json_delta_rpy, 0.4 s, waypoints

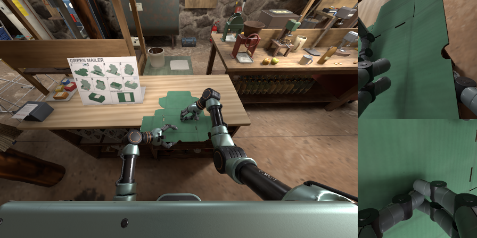R 584 -29 875, 0 59 -81, -3 81 59, 0, tips 0 -1 142, 12 4 146, -12 4 147. L 460 26 879, 36 -78 -51, -82 -1 -57, 60, tips 0 39 145, 12 -38 147, -12 -38 147. Base. Head 0 53. Camera 123 0 1485, 60 0 -80, 0 -100 0

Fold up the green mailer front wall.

{"right": {"position": {"x": -1.7, "y": -0.2, "z": -15.7}, "rotation": {"roll": -0.7, "pitch": 0.6, "yaw": -0.1}, "thumb": {"thumb_x": 0.0, "thumb_y": -1.4, "thumb_z": 1.1}, "index": {"index_x": 0.0, "index_y": -6.8, "index_z": -2.0}, "middle": {"middle_x": 0.0, "middle_y": -6.6, "middle_z": -2.1}}, "left": {"position": {"x": 21.8, "y": -1.7, "z": 47.6}, "rotation": {"roll": -0.2, "pitch": -0.6, "yaw": 0.4}, "grip": 0.38, "thumb": {"thumb_x": 0.0, "thumb_y": -1.5, "thumb_z": -0.4}, "index": {"index_x": 0.0, "index_y": -0.3, "index_z": 0.0}, "middle": {"middle_x": 0.0, "middle_y": -0.3, "middle_z": 0.0}}}
